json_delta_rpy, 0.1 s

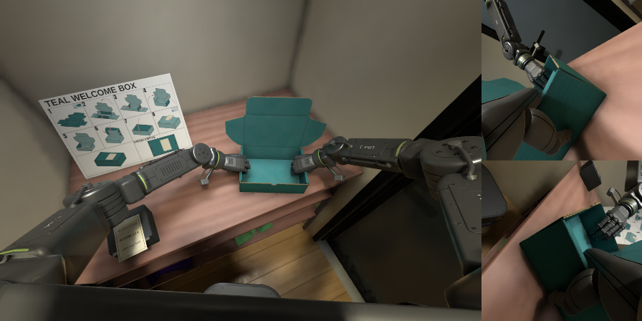R 556 -199 836, 33 -5 -94, -15 98 -11, 2, tips 14 26 104, 18 42 104, 2 40 104, -10 39 100, -22 39 91. L 540 25 847, 32 -23 -92, 5 97 -22, 4, tips 13 -31 102, 17 -48 103, 3 -49 102, -10 -49 101, -23 -52 92. Base. Head 3 54. Camera 120 6 1505, 58 3 -81, 5 -100 0

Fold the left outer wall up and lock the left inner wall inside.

{"right": {"position": {"x": -0.4, "y": 0.1, "z": 0.3}, "grip": 0.00}, "left": {"position": {"x": 0.0, "y": 0.4, "z": -0.9}, "rotation": {"roll": 2.9, "pitch": -1.9, "yaw": 0.8}, "grip": 0.00, "thumb": {"thumb_x": -1.0, "thumb_y": 2.9, "thumb_z": 2.0}, "index": {"index_x": -0.1, "index_y": -1.3, "index_z": 1.1}}}
